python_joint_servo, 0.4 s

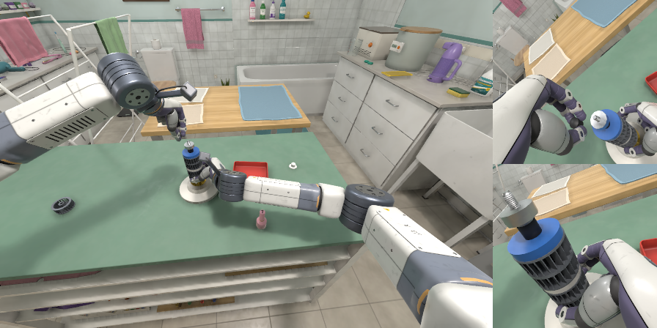R joints 61 17 -82 94 8 -53 133, 618 123 909, 28 77 -57, 94 -34 0, 49, tips 16 14 125, 24 77 125, 7 77 125, -10 43 56, -22 42 51. L joints 91 41 -74 103 61 -82 54, 613 147 1078, 6 -1 -100, -99 10 -6, 6, tips 15 -36 124, 24 -55 124, 5 -59 125, -10 -43 56, -22 -42 51. Torso joints 669. Base. Camera 132 -8 1386, 74 -7 -67, -9 -100 0
right.servo_j([1.070, 0.295, -1.431, 1.635, 0.141, -0.923, 2.328])
right.gripper.move(0.049)
right.move_thumb(0.016, 0.014, 0.125)
right.move_index(0.024, 0.077, 0.125)
right.move_middle(0.007, 0.077, 0.125)
right.move_ring(-0.010, 0.043, 0.056)
right.move_little(-0.022, 0.042, 0.051)
left.servo_j([1.580, 0.723, -1.288, 1.793, 1.069, -1.435, 0.938])
left.gripper.move(0.006)
left.move_thumb(0.015, -0.036, 0.124)
left.move_index(0.024, -0.055, 0.124)
left.move_middle(0.005, -0.059, 0.125)
left.move_ring(-0.010, -0.043, 0.056)
left.move_little(-0.022, -0.042, 0.051)
torso.move(0.669)
base.move(0.000, 0.000, 0.000)

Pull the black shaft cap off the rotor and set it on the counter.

right.servo_j([1.066, 0.294, -1.433, 1.628, 0.140, -0.918, 2.329])
right.gripper.move(0.034)
right.move_thumb(0.016, 0.037, 0.121)
right.move_index(0.022, 0.066, 0.123)
right.move_middle(0.006, 0.065, 0.122)
right.move_ring(-0.011, 0.043, 0.056)
right.move_little(-0.021, 0.041, 0.051)
left.servo_j([1.524, 0.891, -1.303, 1.875, 1.067, -1.390, 0.931])
left.gripper.move(0.000)
left.move_thumb(0.014, -0.039, 0.123)
left.move_index(0.024, -0.057, 0.125)
left.move_middle(0.006, -0.054, 0.123)
left.move_little(-0.021, -0.041, 0.052)
torso.move(0.670)
